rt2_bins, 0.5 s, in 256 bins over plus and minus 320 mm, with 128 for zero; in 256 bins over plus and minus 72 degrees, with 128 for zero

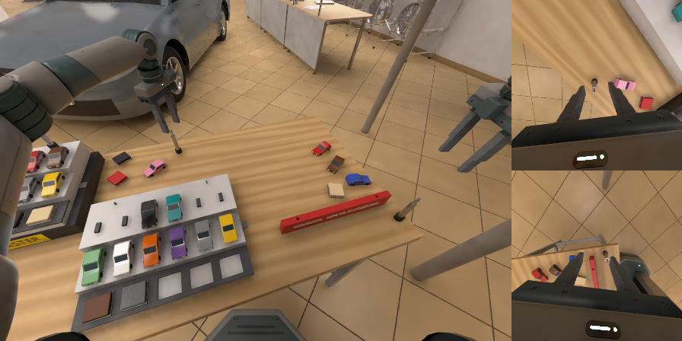R 504 -518 232, 0 1 -100, -100 -1 0, 64. L 755 316 157, -1 -1 -100, -95 32 1, 56. Base. Head 0 48. Camera 135 -1 594, 67 0 -75, 0 -100 0

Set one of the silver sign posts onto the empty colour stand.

0 128 128 128 128 128 128 128 131 131 128 127 127 131 143 128 128 128 128 128
